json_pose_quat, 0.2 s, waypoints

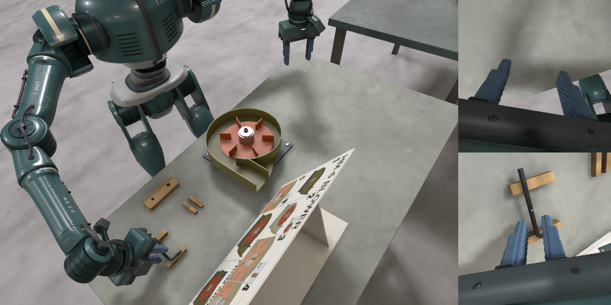R 582 -283 35, -13 48 -87, -21 84 49, 19. L 357 363 166, 1 0 -100, -38 -92 -1, 60. Base. Camera 950 -252 728, -57 31 -76, 58 81 -10
{"right": {"position": [0.582, -0.283, 0.035], "rotation": [0.035, 0.116, -0.960, -0.253], "gripper": 0.019}, "left": {"position": [0.357, 0.363, 0.166], "rotation": [0.003, -0.981, 0.196, -0.003], "gripper": 0.060}, "base": [0.000, 0.000, 0.000]}

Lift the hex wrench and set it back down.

{"right": {"position": [0.573, -0.300, 0.074], "gripper": 0.055}}
